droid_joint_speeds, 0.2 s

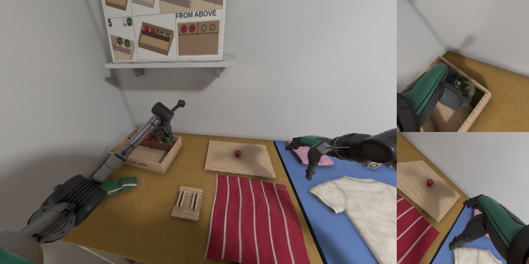R joints 35 45 -16 117 45 -78 18, 549 -225 129, 10 5 -99, 96 25 11, 96, tips 15 -12 123, 21 106 124, 4 106 125, -13 107 122, -28 104 102. L joints 54 33 -30 85 12 -94 81, 649 319 85, 18 -11 -98, -50 -87 1, 21, tips 15 -21 124, 15 -70 125, 7 -45 63, -10 -43 56, -22 -42 51. Torso joints 207. Base. Head 14 26. Camera 165 22 491, 78 22 -58, 24 -97 -4

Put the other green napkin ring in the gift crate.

[0.00, 0.00, 0.00, -0.01, 0.01, 0.01, -0.01, 0.00, 0.000, 0.000, 0.000, 0.000, 0.000, 0.000, 0.000, 0.000, 0.000, 0.000, 0.000, 0.000, 0.000, 0.000, 0.000, -0.08, -0.02, -0.01, -0.05, -0.05, 0.11, 0.04, 0.94, 0.000, 0.000, 0.000, 0.000, 0.000, 0.000, 0.000, 0.000, 0.000, 0.000, 0.000, 0.000, 0.000, 0.000, 0.000, 0.000, 0.000, 0.000, 0.00, 0.00, 0.00]
